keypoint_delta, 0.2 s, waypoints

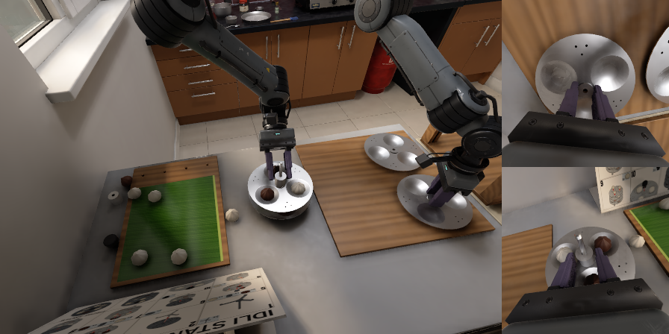R 52 498 424, 5 58 -81, -100 0 -6, 38. L 464 553 376, 0 100 0, 31 0 95, 28. Base. Camera 587, -4 74 68, 100 5 0

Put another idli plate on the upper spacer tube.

R500499500500501500500501500 L500500500496500488503500511 B500500500
